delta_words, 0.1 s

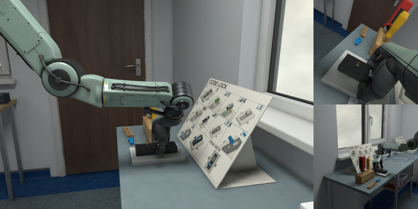R -6 366 810, -17 99 -3, -17 0 98, 36, tips 20 18 136, 20 95 138, 8 52 87, -13 49 77. Base. Camera 398, 0 24 97, 100 1 0

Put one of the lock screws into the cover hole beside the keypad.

R up 12 open 1t500499500i500500500m500500502r500500502 B500500500
